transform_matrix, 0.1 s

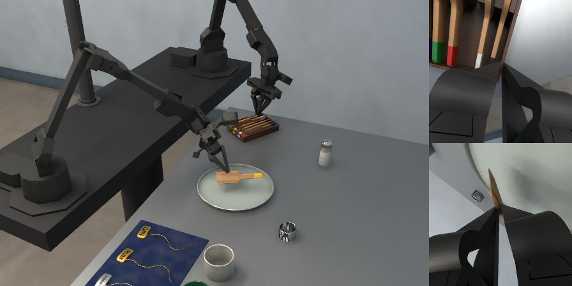R 473 -185 65, 77 -29 -57, -30 62 -72, 4. L 388 216 32, -9 -18 -98, -88 47 0, 3. Camera 1008 -1195 873, -42 74 -53, 88 48 -2
right matrix: -0.569 -0.301 0.765 0.473 -0.725 0.623 -0.294 -0.185 -0.389 -0.722 -0.573 0.065; gripper: 0.004
left matrix: -0.463 -0.882 -0.092 0.388 -0.863 0.472 -0.180 0.216 0.202 -0.004 -0.979 0.032; gripper: 0.003

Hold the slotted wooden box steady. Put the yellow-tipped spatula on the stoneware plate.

right matrix: -0.568 -0.299 0.767 0.469 -0.724 0.626 -0.292 -0.184 -0.393 -0.721 -0.571 0.058; gripper: 0.000
left matrix: -0.463 -0.881 -0.092 0.388 -0.863 0.472 -0.179 0.216 0.201 -0.003 -0.980 0.032; gripper: 0.000
